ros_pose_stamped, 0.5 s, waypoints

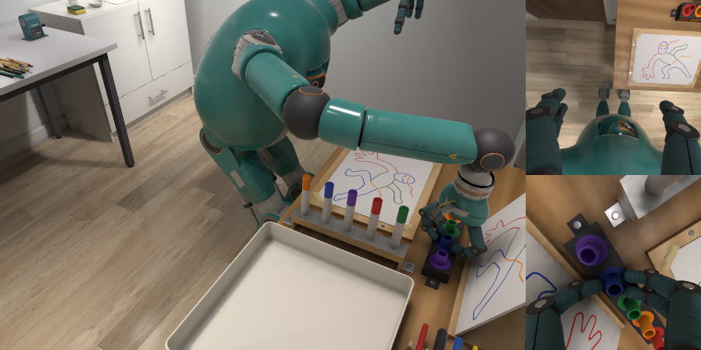R 616 -385 832, -4 5 -100, -87 49 6, 27, tips 0 -22 129, 12 21 131, -12 21 131. L 372 23 1128, 0 0 -100, 0 -100 0, 126, tips 0 75 145, 12 -74 147, -12 -74 147. Base. Camera 594 -1041 1424, -42 68 -60, 86 51 -1
right_pose: {position: {x: 0.6163, y: -0.3854, z: 0.8318}, orientation: {x: 0.502, y: -0.864, z: -0.031, w: 0.007}}
right_gripper: {position: 0.0266}
right_thumb: {thumb_x: 0.0000, thumb_y: -0.0224, thumb_z: 0.1292}
right_index: {index_x: 0.0115, index_y: 0.0214, index_z: 0.1308}
right_middle: {middle_x: -0.0115, middle_y: 0.0213, middle_z: 0.1308}
left_pose: {position: {x: 0.3715, y: 0.0232, z: 1.1276}, orientation: {x: 1.000, y: 0.001, z: 0.000, w: 0.000}}
left_gripper: {position: 0.1261}
left_thumb: {thumb_x: 0.0000, thumb_y: 0.0751, thumb_z: 0.1454}
left_index: {index_x: 0.0115, index_y: -0.0740, index_z: 0.1466}
left_middle: {middle_x: -0.0115, middle_y: -0.0740, middle_z: 0.1466}
base: {forward: 0.0000, left: 0.0000, turn_left: 0.000}

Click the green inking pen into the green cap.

right_pose: {position: {x: 0.6155, y: -0.3860, z: 0.8574}, orientation: {x: 0.502, y: -0.864, z: -0.031, w: 0.007}}
right_gripper: {position: 0.0272}
right_thumb: {thumb_x: 0.0000, thumb_y: -0.0227, thumb_z: 0.1292}
right_index: {index_x: 0.0115, index_y: 0.0213, index_z: 0.1306}
right_middle: {middle_x: -0.0115, middle_y: 0.0216, middle_z: 0.1307}
